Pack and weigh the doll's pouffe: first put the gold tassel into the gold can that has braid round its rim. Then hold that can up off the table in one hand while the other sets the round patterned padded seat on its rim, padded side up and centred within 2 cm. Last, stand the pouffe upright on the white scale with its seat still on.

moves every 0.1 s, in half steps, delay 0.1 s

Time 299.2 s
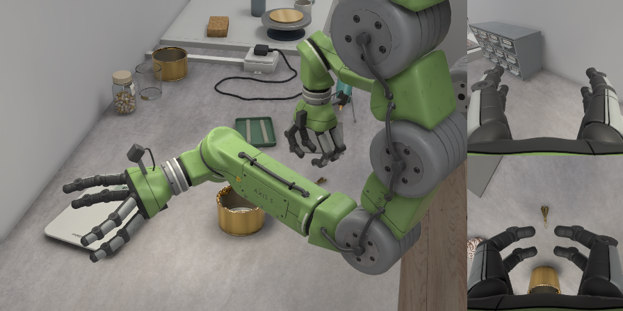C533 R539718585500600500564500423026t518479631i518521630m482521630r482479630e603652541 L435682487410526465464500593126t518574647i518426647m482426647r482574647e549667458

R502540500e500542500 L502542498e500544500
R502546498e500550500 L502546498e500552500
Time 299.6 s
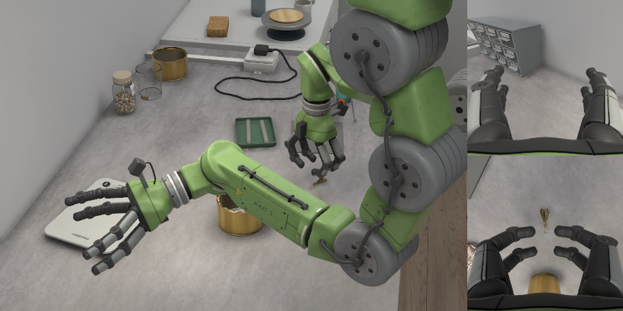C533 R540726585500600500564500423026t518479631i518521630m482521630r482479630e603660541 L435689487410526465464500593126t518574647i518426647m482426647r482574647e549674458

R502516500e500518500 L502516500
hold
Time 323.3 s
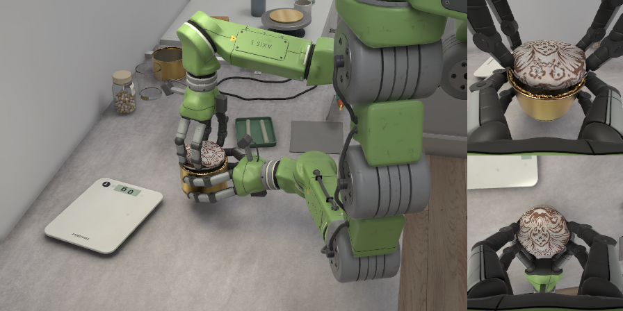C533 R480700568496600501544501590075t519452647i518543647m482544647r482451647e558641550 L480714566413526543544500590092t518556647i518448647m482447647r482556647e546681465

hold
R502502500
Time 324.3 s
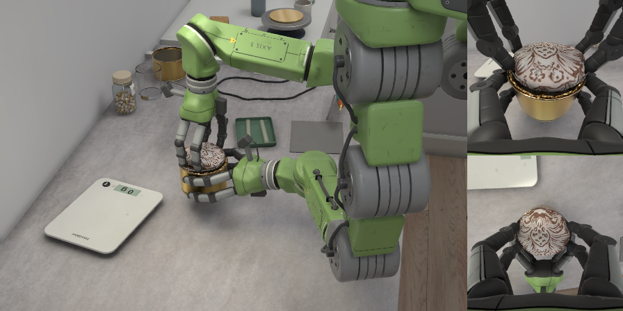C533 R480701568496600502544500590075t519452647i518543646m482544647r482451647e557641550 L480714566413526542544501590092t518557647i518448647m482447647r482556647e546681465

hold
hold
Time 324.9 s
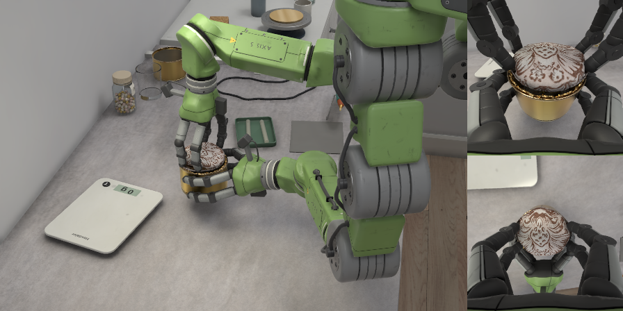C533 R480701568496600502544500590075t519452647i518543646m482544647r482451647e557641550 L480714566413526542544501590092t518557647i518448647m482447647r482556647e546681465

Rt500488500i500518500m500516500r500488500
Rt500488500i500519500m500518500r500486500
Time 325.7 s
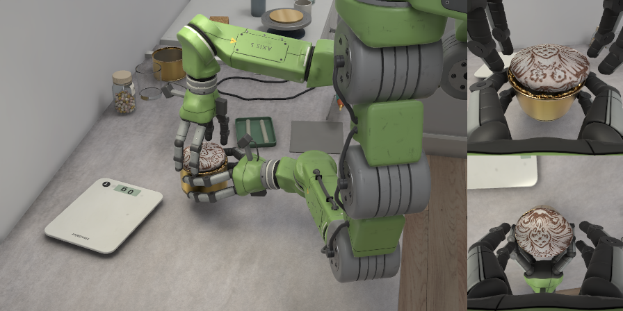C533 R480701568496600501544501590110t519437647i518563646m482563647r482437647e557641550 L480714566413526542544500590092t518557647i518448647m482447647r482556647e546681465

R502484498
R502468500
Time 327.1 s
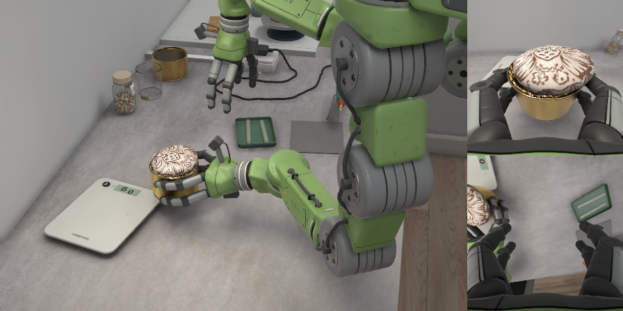C533 R496684601496600501544501590109t519438647i518563646m482563646r482438647e565633562 L463714562410526535536500593092t518557647i518448647m482447647r482556647e544681468

L403498477500486502500
L405498475500486500500
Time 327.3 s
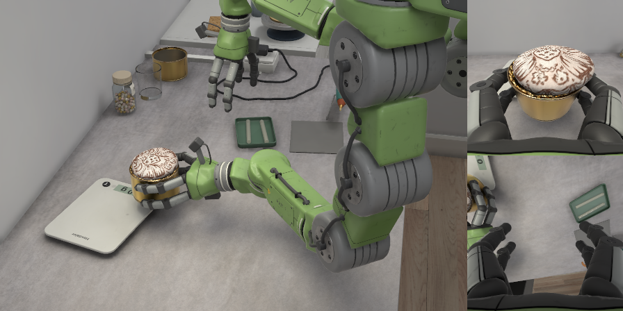C533 R496684602496600501544501590109t519438647i518563646m482563646r482438647e565633563 L453714560408526530531500595092t518557647i518448647m482447647r482556647e542680471

L409500475500486500500
L415502479500486500500
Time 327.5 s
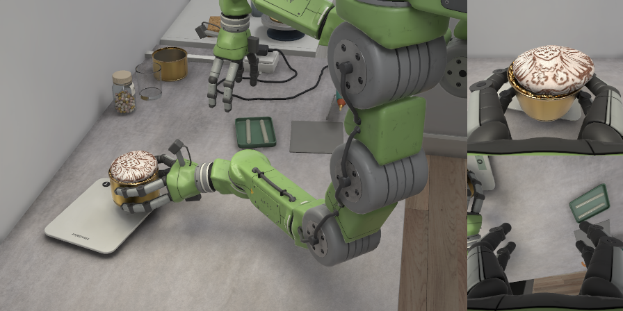C533 R496684602496600501544501590109t519438647i518563646m482563646r482438647e565633563 L442714557407526525526500596092t518557647i518448647m482447647r482556647e539680475

L429510482500488500500
L444516486502492500500
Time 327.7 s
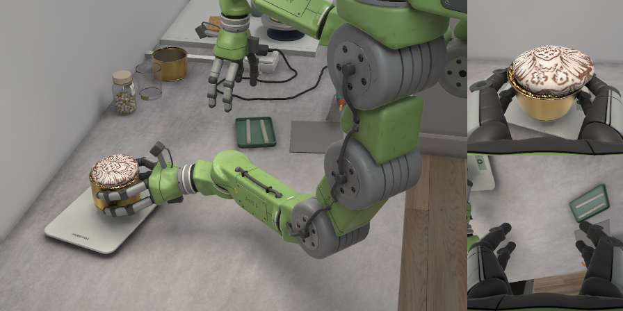C533 R496684602496600501544501590109t519438647i518563646m482563646r482438647e565633563 L433714555406526521522500598092t518556647i518448647m482447647r482556647e535679479

L466522491500494500500
L484524496500494500500
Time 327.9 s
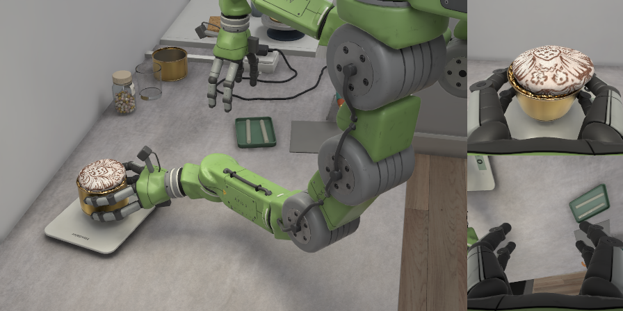C533 R496684602496600501544501590109t519438647i518563646m482563646r482438647e565633563 L428717554405526519519500598092t518556647i518448647m482447647r482556647e531678482

L496516498
hold
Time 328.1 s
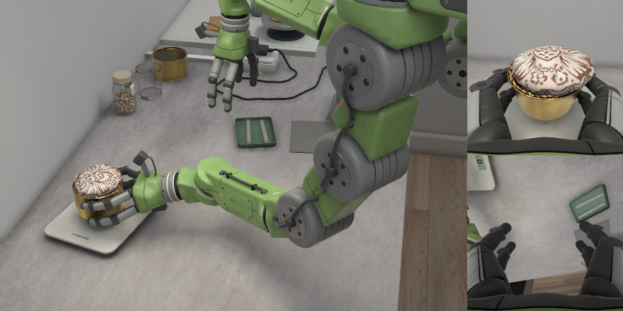C533 R496684602496600501544501590109t519438647i518563646m482563646r482438647e565633563 L427719554405526517517500599092t518556647i518448647m482447647r482556647e529677484

hold
L502498498
L502502498
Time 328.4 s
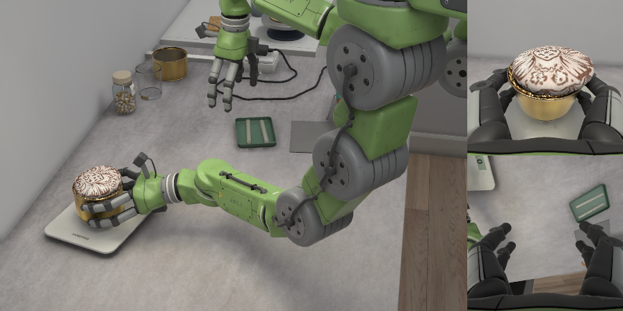C533 R496684602496600501544501590109t519438647i518563646m482563646r482438647e565633563 L427720554405526517517500599092t518557647i518448647m482447647r482556647e529677484

L502506498
L502508500
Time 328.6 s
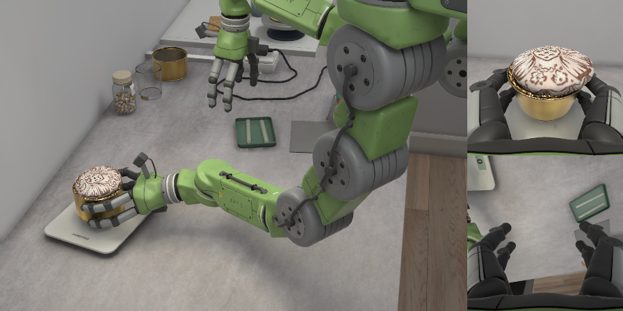C533 R496684602496600501544501590109t519438647i518563646m482563646r482438647e565633563 L427720554405526517517500599092t518557647i518448647m482447647r482556647e529677484

L502510500
L502510498
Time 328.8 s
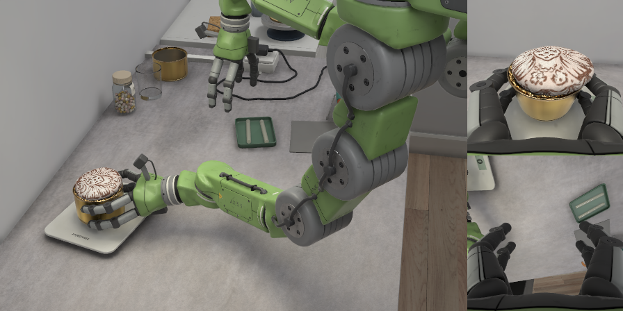C533 R496684602496600501544501590109t519438647i518563646m482563646r482438647e565633563 L427721554405526517517500599092t518556647i518448647m482447647r482556647e529677485

L502508498
L500508498
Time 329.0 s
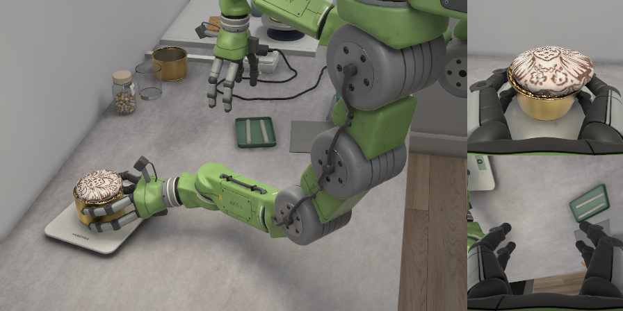C533 R496684602496600501544501590109t519438647i518563646m482563646r482438647e565633563 L427722554405526517517500599092t518557647i518448647m482447647r482556647e529677485

L502508500
L502508500
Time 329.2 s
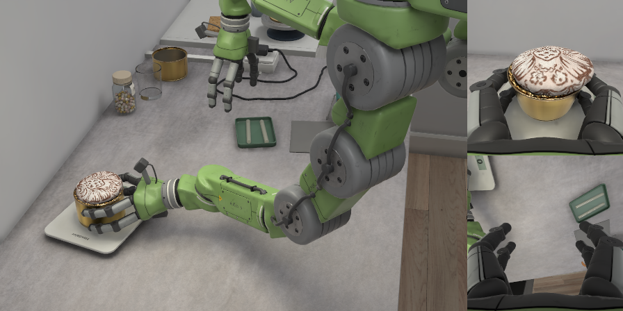C533 R496684602496600501544501590109t519438647i518563646m482563646r482438647e565633563 L427723554405526517517500599092t518557647i518448647m482447647r482556647e528677486

L502508498
L502510498
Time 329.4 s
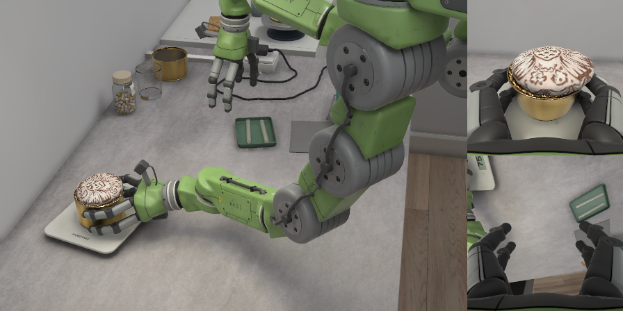C533 R496684602496600501544501590109t519438647i518563646m482563646r482438647e565633563 L427724554405526517517500599092t518556647i518448647m482447647r482556647e528676486

L502498498500500500500
hold
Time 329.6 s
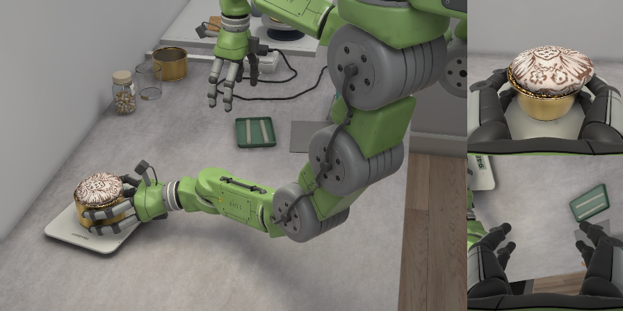C533 R496684602496600501544501590109t519438647i518563646m482563646r482438647e565633563 L427724554405525517517500599092t519556647i518448647m482447647r482556647e528676487

hold
hold
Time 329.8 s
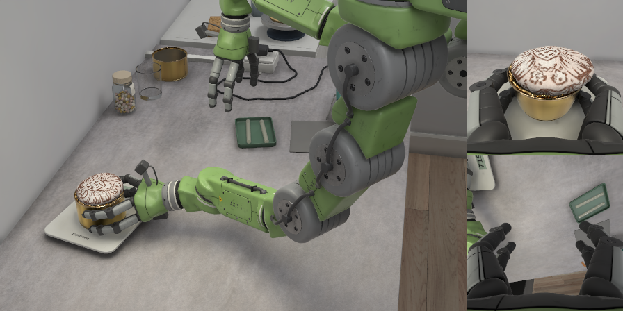C533 R496684602496600501544501590109t519438647i518563646m482563646r482438647e565633563 L427724554405525517517500599092t518556647i518448647m482447647r482556647e528676486

hold
hold
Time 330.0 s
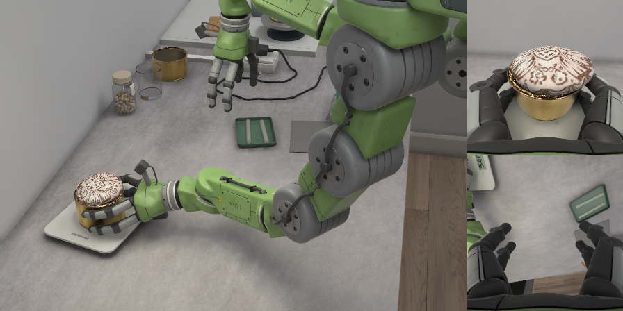C533 R496684602496600501544501590109t519438647i518563646m482563646r482438647e565633563 L427724554405525517517500599092t518556647i518448647m482447647r482556647e528676486

hold
Lt500495500i500510500m500510500r500487501
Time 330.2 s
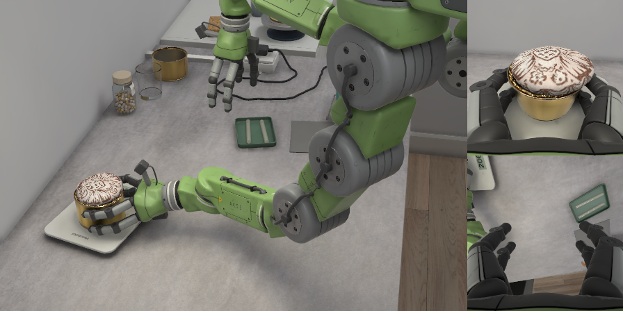C533 R496684602496600501544501590109t519438647i518563646m482563646r482438647e565633563 L427724554405525517517500599092t518556647i518448647m482447647r482556647e528676486

Lt500499500i500501500m500501500r500499500
Lt500501500i500499500m500499500r500501500
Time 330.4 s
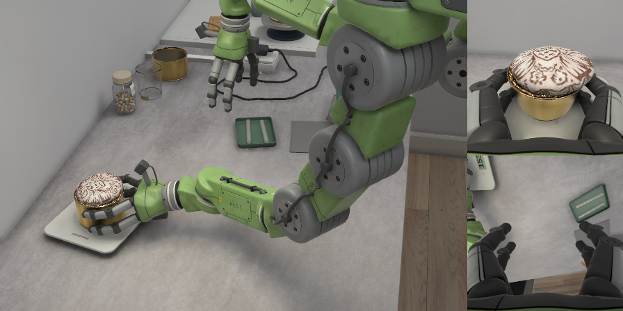C533 R496684602496600501544501590109t519438647i518563646m482563646r482438647e565633563 L427724554405525517517500599093t518557647i518448647m482446646r482556647e528676486

Lt500502500i500499500m500499500r500501500
Lt500502500i500498500m500498500r500502500
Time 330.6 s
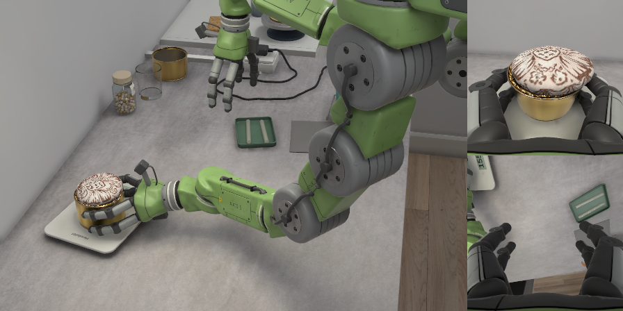C533 R496684602496600501544501590109t519438647i518563646m482563646r482438647e565633563 L427724554405525517517500599095t518558647i518446646m482445646r482558646e528676486

Lt500503500i500498500m500498500r500502500
Lt500507500i500490500m500491500r500507500
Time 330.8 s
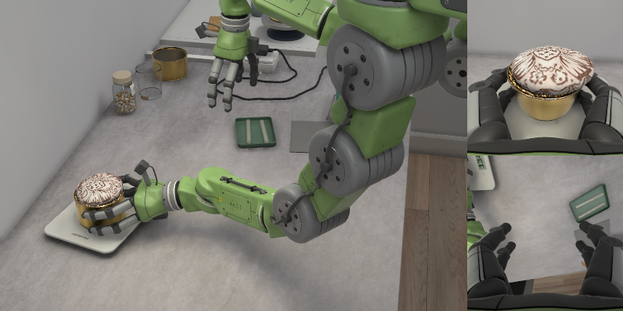C533 R496684602496600501544501590109t519438647i518563646m482563646r482438647e565633563 L427724554405525517517500599097t518559647i518446646m482444646r482559646e528676486

L500498498t500510500i500485500m500487500r500512500
Lt500512500i500484500m500485500r500513500
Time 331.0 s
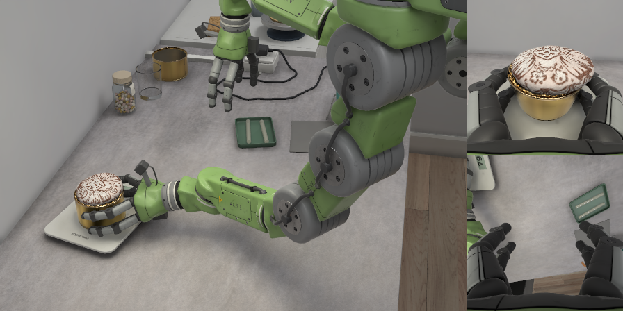C533 R496684602496600501544501590109t519438647i518563646m482563646r482438647e565633563 L427724554405525517517500599104t518562647i518442647m482441647r482561647e528676486

Lm500490500
hold
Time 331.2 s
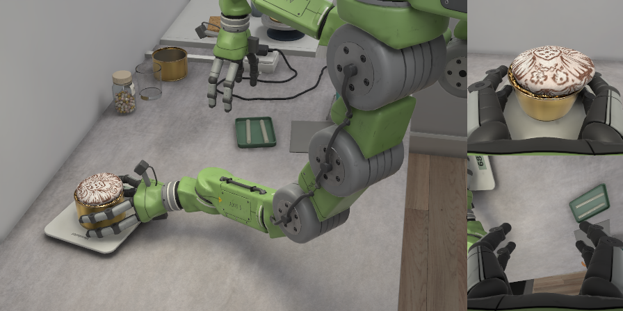C533 R496684602496600501544501590109t519438647i518563646m482563646r482438647e565633563 L427724554405525517517500599124t518570647i518430647m482431646r482571646e528676486

Li500499500
hold
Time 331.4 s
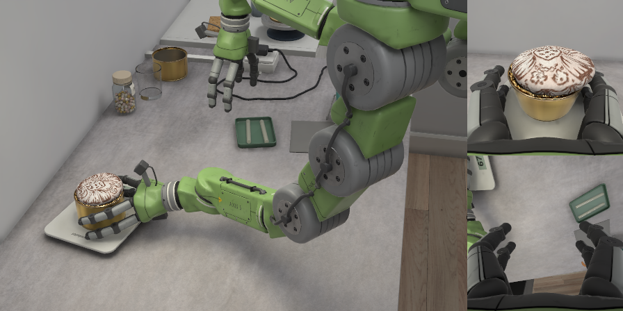C533 R496684602496600501544501590109t519438647i518563646m482563646r482438647e565633563 L427724554405525517517500599126t518574647i518426646m482426646r482574646e528676486

hold
L508492498
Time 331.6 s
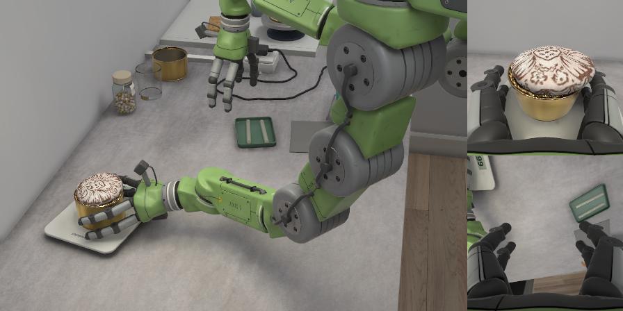C533 R496684602496600501544501590109t519438647i518563646m482563646r482438647e565633563 L427724554405525517517500599126t518574647i518426646m482426647r482574646e528676486

L518478495
L530460493
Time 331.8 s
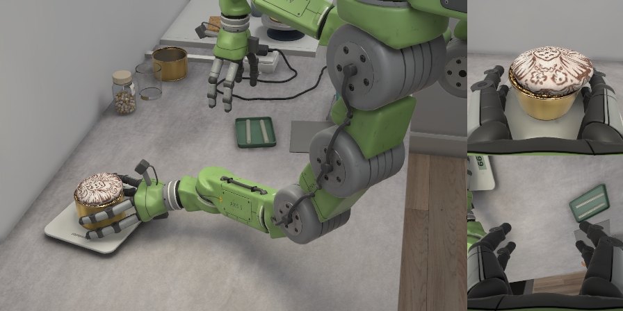C533 R496684602496600501544501590109t519438647i518563646m482563646r482438647e565633563 L427724554405525517517500599126t518574647i518426646m482426647r482574646e528677486

L542440491
L552424490500500500500
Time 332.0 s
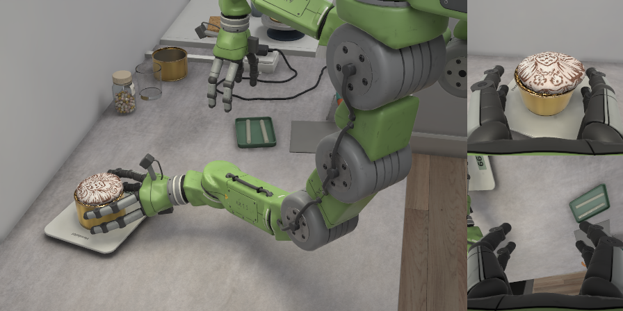C533 R496684602496600501544501590109t519438647i518563646m482563646r482438647e565633563 L431719553405526517517500598126t518574647i518426646m482426647r482574646e531678483

L558412488
L558408490
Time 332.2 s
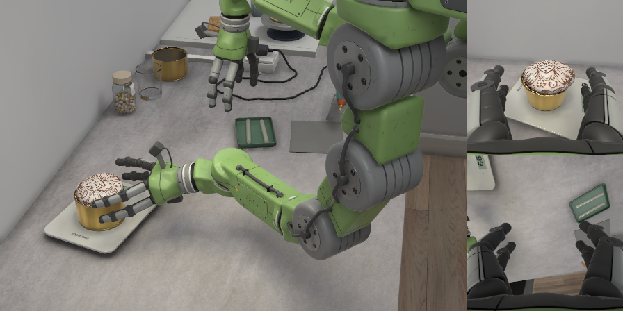C533 R496684602496600501544501590109t519438647i518563646m482563646r482438647e565633563 L437710552405526517518500598126t518574647i518426646m482426647r482574646e535679478

L552412490
L544424491
